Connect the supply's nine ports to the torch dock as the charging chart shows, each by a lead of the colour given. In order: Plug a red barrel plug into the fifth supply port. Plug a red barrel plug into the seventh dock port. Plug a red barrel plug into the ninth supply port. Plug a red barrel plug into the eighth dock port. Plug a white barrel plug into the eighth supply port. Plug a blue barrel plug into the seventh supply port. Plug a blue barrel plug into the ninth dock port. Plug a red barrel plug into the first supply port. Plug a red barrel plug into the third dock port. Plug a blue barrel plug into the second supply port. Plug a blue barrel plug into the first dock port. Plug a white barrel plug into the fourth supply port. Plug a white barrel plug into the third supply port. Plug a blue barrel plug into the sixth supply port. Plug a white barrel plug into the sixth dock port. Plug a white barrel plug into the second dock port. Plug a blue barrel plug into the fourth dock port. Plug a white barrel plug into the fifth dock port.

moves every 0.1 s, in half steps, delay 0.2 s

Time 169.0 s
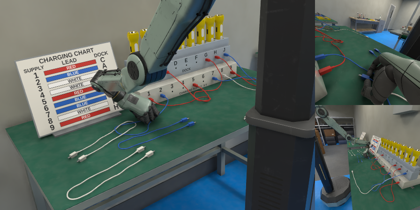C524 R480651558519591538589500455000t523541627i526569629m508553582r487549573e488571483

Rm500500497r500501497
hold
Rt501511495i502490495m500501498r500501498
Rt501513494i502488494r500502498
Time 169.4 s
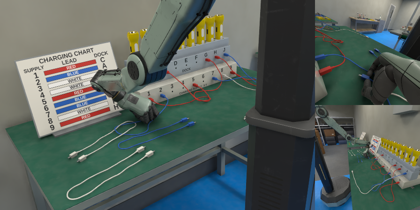C524 R481651558519591538589500455000t522541628i525569629m508553578r486550570e488571483

Rt502515493i503486493m500501499
Rt502517492i503484492
Rt502519490i503482490
Rt503518491
Rt503520489i502481488
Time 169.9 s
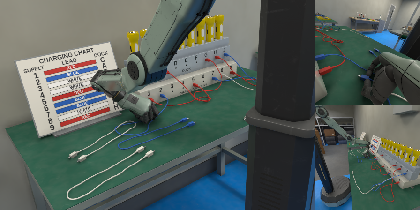C524 R480651558519591538589500455000t522542628i527568630m508554576r486552567e488571483

R500496500t503521489
R500476500i503480488
R503454501500498500500
R504438507500490500500t504517492i503484491m500500499
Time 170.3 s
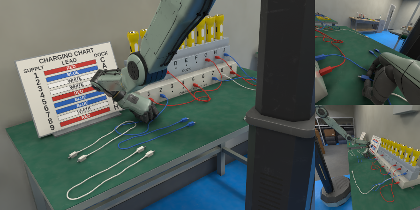C524 R480650558519591538589500455000t521542628i525568631m508554576r486552567e489571483

R508432510500484500500t505518491i504483489
R511430513502478499500t505520489i504481487
R514428525502466499500t504521489i502480487
R518428536500456500500t504521488m500500501
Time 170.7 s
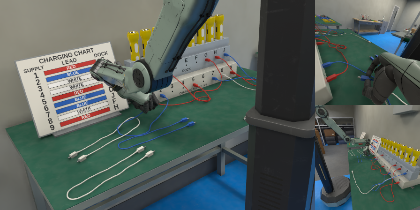C524 R481638560516591538592500462000t521542628i526568631m508554575r486552567e493576477

R524436549502444499500
R526446561502436499500
R520462573501432497500
R510478583504432499500
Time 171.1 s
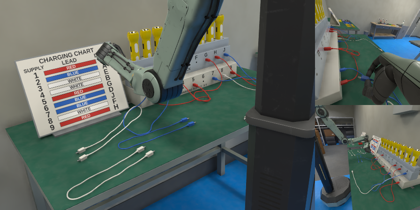C524 R484623567502591541600501494000t520542629i525568631m508554576r486552567e500582471

R498498583504444499500
R484512575504460499500
R478518556503478501500
R482516535503492501500
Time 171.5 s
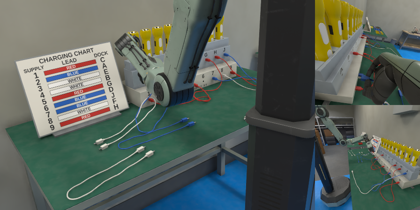C524 R486618584483591537592501540000t520542629i525568631m508554576r486552567e507584471

R489508518
hold
Rt504520489i503481487
Rt504516492i502485491m500501499
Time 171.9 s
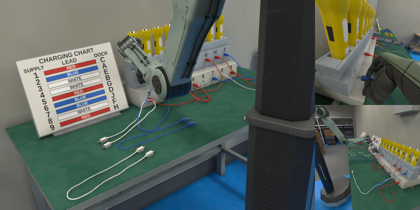C524 R482621593479591536587500549000t520542629i525568631m508554576r486552567e506581476

Rt503511494i501488493m500501498r500500499
Rt503510495i501490494
Rm500499500
Rr500500501
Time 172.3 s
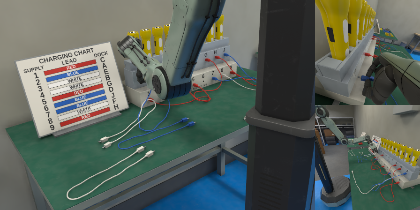C524 R482621593479591537587500549000t520542629i525568631m508555575r486552567e506581476

R498500501
R495498504503504503500
R493496504505504503500
R493496504503502501500
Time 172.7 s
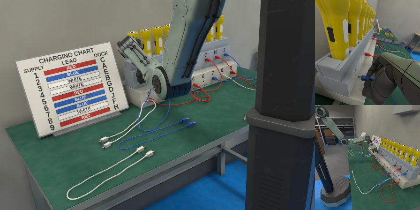C524 R482621593479591537587500549000t521542629i524568631m508554575r486552567e506581476

R496498506
R496500508
R496500508
R496498506
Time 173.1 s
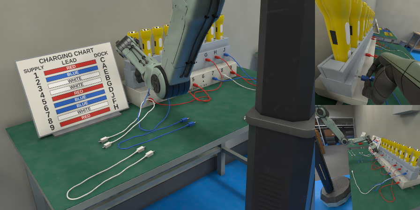C524 R480621594478590539588501547000t521542629i524568631m508554575r486552567e505580477

R496498506
Rt503513494i503488493m500500501
Rt503515493i503486492
R499500503t503516492i503484491
